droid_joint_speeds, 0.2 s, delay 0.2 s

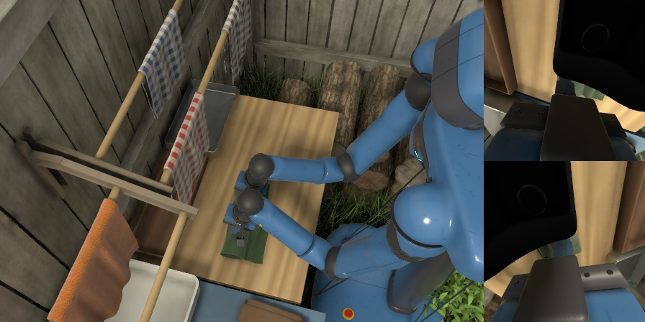R joints -31 23 99 -8 -108 -63, 537 21 69, 26 0 -96, 96 0 26, 0. L joints -11 15 112 -3 -111 -81, 537 142 70, 26 0 -96, -96 0 -26, 0. Torso joints 605. Base. Camera 289 687 1423, 19 -50 -85, -96 -28 -5

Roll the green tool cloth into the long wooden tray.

[0.05, -0.04, 0.06, 0.01, -0.02, -0.05, 0.83, 0.05, -0.02, 0.03, 0.01, -0.01, -0.04, 0.83, 0.000, 0.000, 0.000, 0.00]
